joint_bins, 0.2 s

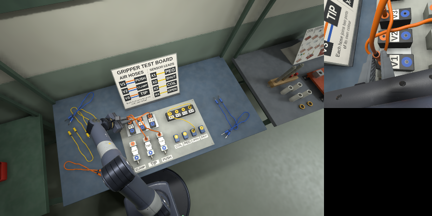R joints -20 41 77 -47 74 112, 572 19 126, 18 -68 -71, -96 -27 1, 13. Torso joints 438. Base. Camera 210 -50 1086, 35 -16 -92, -34 -94 3

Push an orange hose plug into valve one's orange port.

128 130 128 127 127 129 0 128 128 128 128
